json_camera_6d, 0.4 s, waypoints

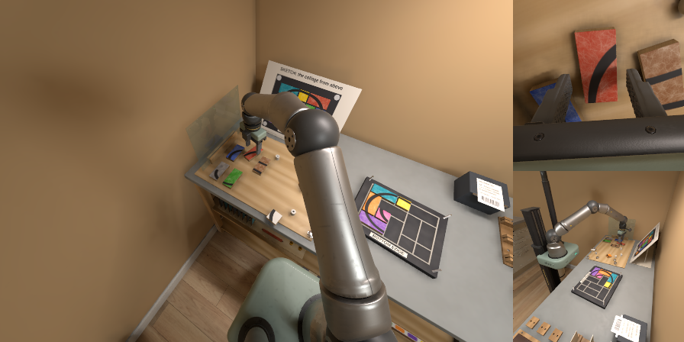R -15 -105 847, 0 57 82, 69 59 -42, 56. Base. Camera 690, 0 -57 -82
{"arm": {"position": [-0.015, -0.105, 0.847], "rotation": [0.724, -0.565, 0.396, 0.690, 0.592, -0.416], "gripper": 0.056}, "base": [0.000, 0.000, 0.000]}

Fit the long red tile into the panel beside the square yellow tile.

{"arm": {"position": [-0.015, -0.088, 0.870], "rotation": [0.717, -0.573, 0.396, 0.697, 0.589, -0.410], "gripper": 0.056}, "base": [0.000, 0.000, 0.000]}
